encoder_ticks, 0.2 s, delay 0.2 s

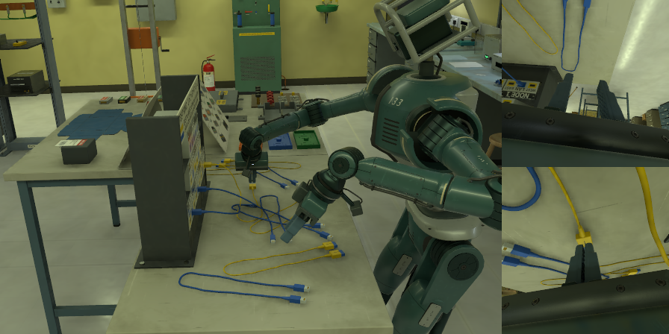R joints 63 39 -74 85 48 -106 130, 509 -311 902, 1 -47 -88, 100 2 0, 2. L joints 128 97 -122 127 -101 63 -161, 421 370 1059, 56 -14 -82, 26 97 1, 37. Torso joints 442. Base. Camera 481 1387 1615, 2 -93 -37, -100 0 -3
2766,2488,1210,3019,2596,840,3533,2,3499,3151,655,3496,894,2764,213,37,442,0,0,2048

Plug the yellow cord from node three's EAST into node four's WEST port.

2753,2494,1207,3012,2588,860,3526,32,3499,3151,655,3496,894,2764,213,37,442,0,0,2048
